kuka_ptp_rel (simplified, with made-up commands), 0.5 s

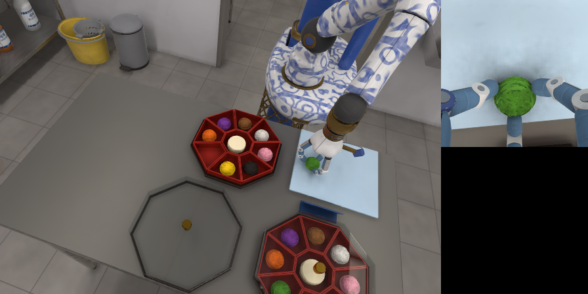R joints -60 32 -51 128 42 38 16, 402 99 29, 1 0 -100, 80 -60 1, 42, tips 0 -28 146, 26 15 146, -25 15 146. Torso joints 534. Base. Camera 937 -99 757, -55 -11 -83, -30 95 7

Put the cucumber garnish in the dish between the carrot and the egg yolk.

PTP_REL {A1 0.82, A2 -4.33, A3 -6.80, A4 -2.18, A5 -7.27, A6 6.50, A7 0.77}
GRIP(27.0)
SET_index({index_x -0.9, index_y 0.7, index_z -0.1})
